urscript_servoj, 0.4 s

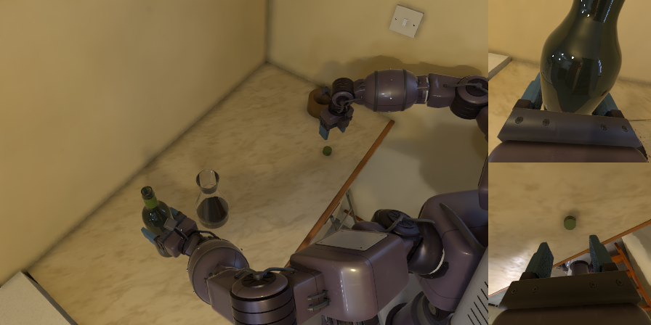R joints 112 9 -89 61 -76 78 -128, 620 200 121, 0 0 -100, 35 -94 0, 62. L joints 80 139 -123 117 -38 -51 152, 311 779 183, 66 75 -9, 75 -66 -2, 72. Torso joints 205. Camera -176 596 1063, 60 -7 -80, -13 -99 -1
servoj([1.9627, 0.1639, -1.5543, 1.0567, -1.3195, 1.3673, -2.2374]) # right
rq_move(86) # right
servoj([1.4030, 2.4302, -2.1449, 2.0461, -0.6621, -0.8860, 2.6561]) # left
rq_move(60) # left
set_torso([0.205])

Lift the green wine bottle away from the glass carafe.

halt
